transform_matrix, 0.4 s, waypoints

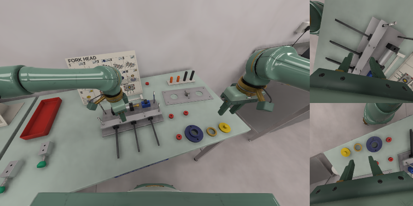R 390 -298 210, 0 0 -100, -15 99 0, 43. L 417 160 144, -1 1 -100, 87 49 0, 51. Base. Head 0 49. Camera 133 1 555, 66 0 -75, 0 -100 0
right matrix: -0.989 -0.146 -0.003 0.390 -0.146 0.989 0.002 -0.298 0.002 0.002 -1.000 0.210; gripper: 0.043
left matrix: -0.494 0.869 -0.008 0.417 0.869 0.494 0.007 0.160 0.010 -0.003 -1.000 0.144; gripper: 0.051
base: 0.000 0.000 0.000
head: 0.003 0.851

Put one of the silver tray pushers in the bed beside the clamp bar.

right matrix: -0.989 -0.146 -0.002 0.389 -0.146 0.989 0.002 -0.298 0.002 0.003 -1.000 0.210
left matrix: -0.494 0.869 -0.007 0.417 0.869 0.494 0.008 0.159 0.011 -0.002 -1.000 0.144
base: -0.007 -0.065 0.208
